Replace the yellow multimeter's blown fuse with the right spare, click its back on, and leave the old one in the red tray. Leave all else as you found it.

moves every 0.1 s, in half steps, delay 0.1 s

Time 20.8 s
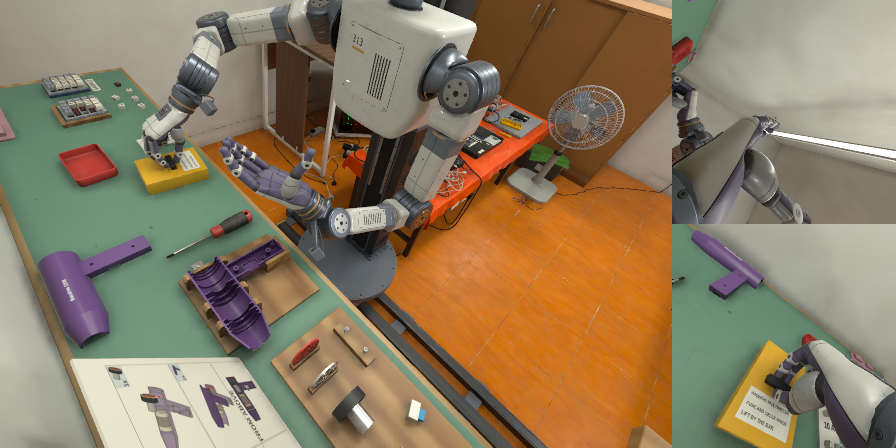C547 R414636418498600498420497441013t514533625i524560626m506561625r490540566l479539560e425592517 L483580363488401498599488496096t515524616i521382617m504382618r487381614l471385594e575651412

Rt501506498i499494498m500497499r500500499
Rt502516494i498489496m500492496r500500497l500500498
Rt503525489i497485494m499487494l500500497
Rt503527489i497485495r500500497
Rt503526489i497486495r500500497l501500497
Rm500489495r500500497
Rr500500497l501501498
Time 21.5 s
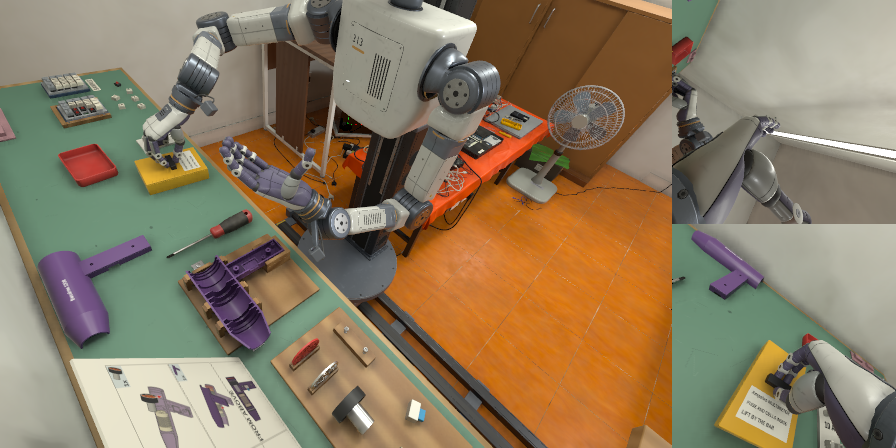C547 R414636418498600498420497441009t514535624i523559626m505559624r490540562l479539556e425592517 L483580363488401498599488496096t515524616i521382617m504382618r487381614l471385594e575651412

Rr500500497l500500498
hold
R498500500r500501497l500500498
R498480500500496500500
R498450500500490500500
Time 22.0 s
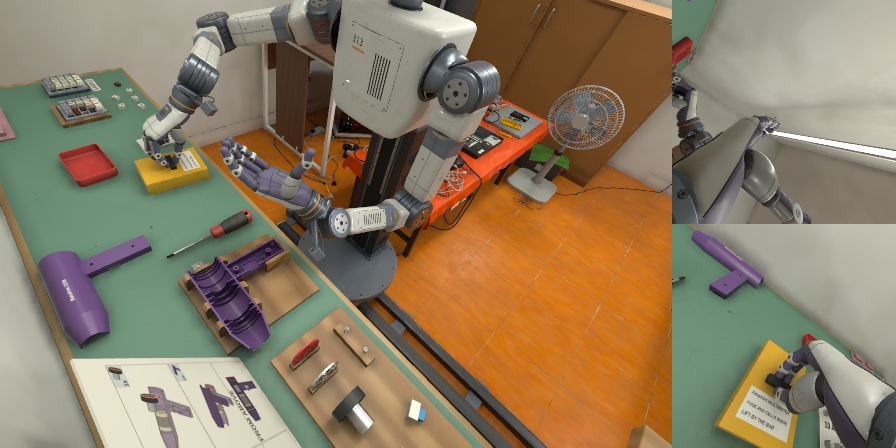C547 R414636418498600499420497441009t514536624i523559626m506559624r490541558l479540553e425592517 L483580363488401498599488496096t515524616i521382617m504382618r487381614l471385594e575651412

R500410500498482500500r499501499l500501499e489454510
R502384500500478500500
R502370500500474500500
R500368500500474500500r500501499l500501499
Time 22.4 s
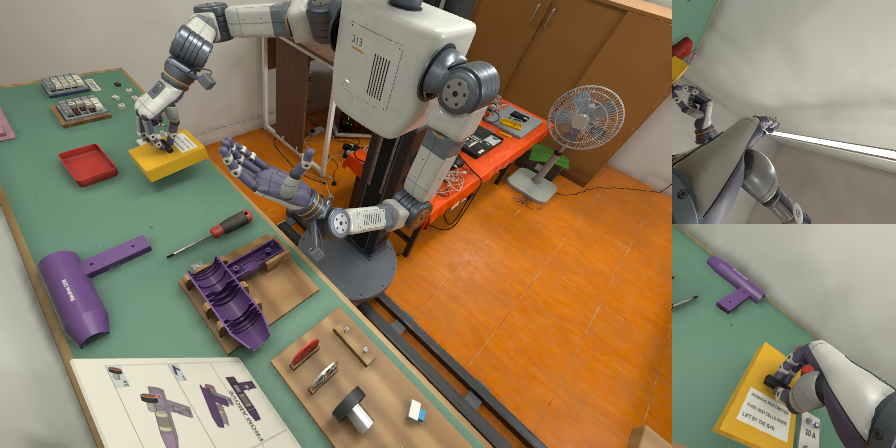C547 R414620418498600498427497432008t514536624i523559626m506559625r490542557l478541552e423585518 L483580363488401498599488496096t515524616i521382617m504382618r487381614l471385594e575651412

R500370500500474500500i498485494
R500370500500474500500m499487493r500502499
R502370500500474500500
R502370500500474500500e491450479
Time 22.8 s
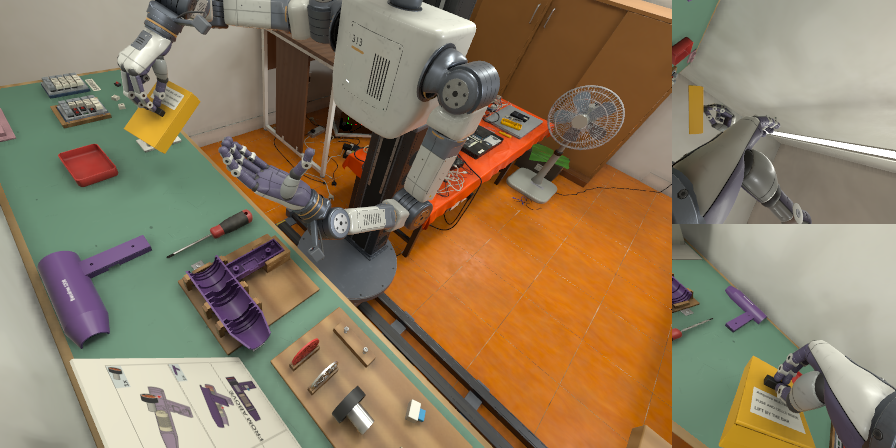C547 R414595418498600498440497420002t514541622i523556625m506560626r490543556l478542551e421577517 L483580363488401498599488496096t515524616i521382617m504382618r487381614l471385594e575651412

R504370497500474500500e490448475
R509372493500472500500 Le503500495
R529384476500474500500
R553404458500476500500
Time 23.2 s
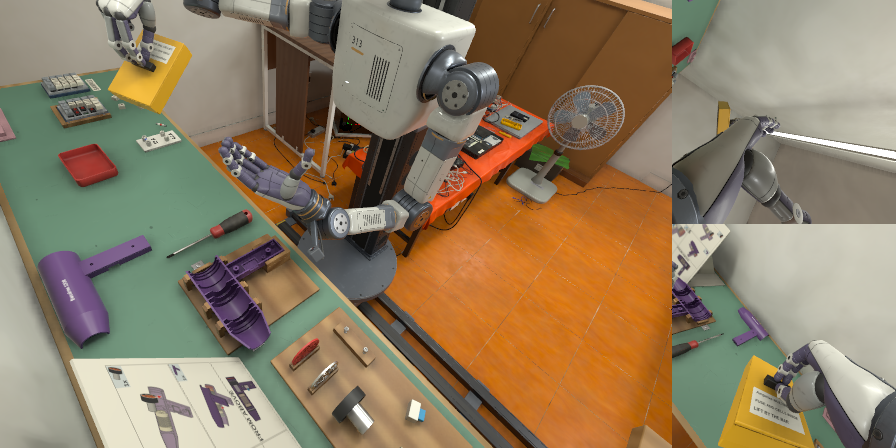C547 R415570417499600497455497411002t514541622i523556625m506560626r490543556l478542551e420567512 L483580363488401498599488496096t515524616i521382617m504382618r487381614l471385594e575651412

R578436440500480500500
R591466428500484500500t504519492m499486493
R598488423500488500500 L500500500
R600496421500490500500
